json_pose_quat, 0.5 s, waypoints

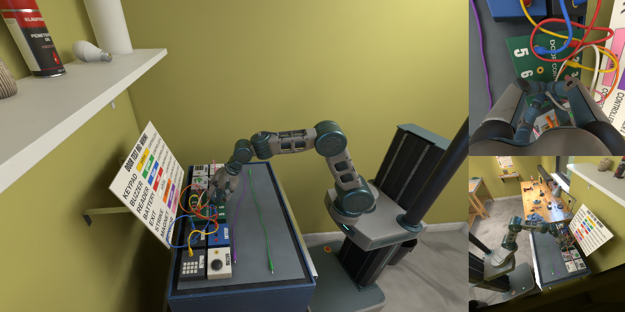R 702 -101 1028, 42 -13 -90, 40 -86 31, 4, tips 0 -10 156, 11 0 156, 0 13 157, -12 0 156. Base. Camera 771 561 1676, -19 -81 -55, -97 23 -1
{"arm": {"position": [0.702, -0.101, 1.028], "rotation": [0.118, 0.944, 0.238, 0.194], "gripper": 0.004, "thumb": [0.000, -0.010, 0.156], "index": [0.011, 0.000, 0.156], "middle": [0.000, 0.013, 0.157], "ring": [-0.012, 0.000, 0.156]}, "base": [0.000, 0.000, 0.000]}

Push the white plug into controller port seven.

{"arm": {"position": [0.703, -0.102, 1.029], "rotation": [0.114, 0.946, 0.238, 0.189], "gripper": 0.000, "thumb": [0.000, 0.018, 0.137], "index": [-0.027, 0.000, 0.124], "middle": [0.000, -0.027, 0.123], "ring": [0.027, 0.000, 0.123]}}
